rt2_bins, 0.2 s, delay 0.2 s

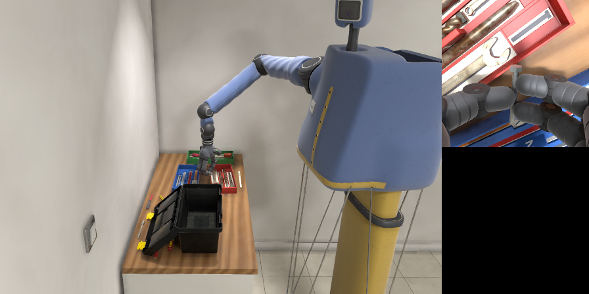R 494 -622 79, 0 0 -100, 68 74 0, 0, tips 0 -12 158, 15 9 160, -15 9 160. Base. Camera 718 1294 1061, -14 -91 -39, -99 15 1

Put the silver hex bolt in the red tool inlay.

0 119 142 128 129 128 77 255 128 128 128 128 128 128 128 128 128 128 128 128
